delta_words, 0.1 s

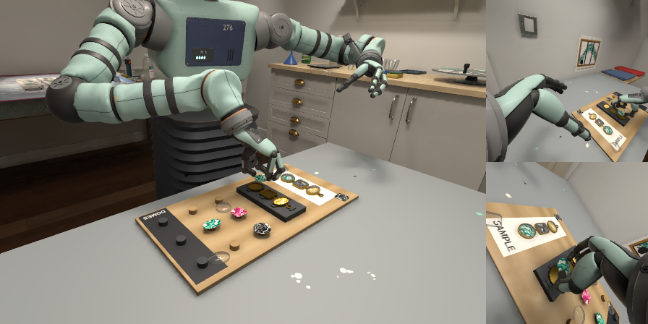R 48 274 532, 1 100 0, 87 -1 -49, 14, tips 14 20 91, 14 57 92, 5 38 53. L 277 111 705, -67 60 -43, -46 13 88, 81, tips 13 10 103, 18 -89 104, 3 -89 105. Camera 316, 1 40 91, 100 -4 0

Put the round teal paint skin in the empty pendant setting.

R left 9 down 3 away 2 tipaway 0 close 14t500508497i501492496m500500500 L right 1 tipaway 0
